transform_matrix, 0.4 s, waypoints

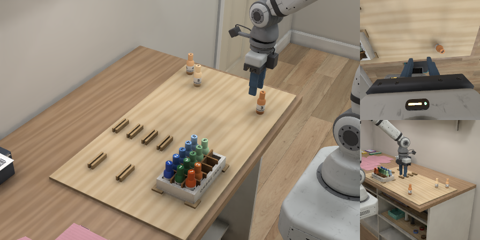R 378 -74 138, 0 1 -100, 4 -100 -1, 36. Camera -103 1093 894, 43 -69 -58, -84 -55 3
matrix: 0.999 0.042 0.001 0.378 0.042 -0.999 0.012 -0.074 0.001 -0.012 -1.000 0.138; gripper: 0.036

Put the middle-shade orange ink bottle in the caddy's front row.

matrix: 0.999 0.042 -0.002 0.381 0.042 -0.999 0.000 -0.143 -0.002 0.000 -1.000 0.116
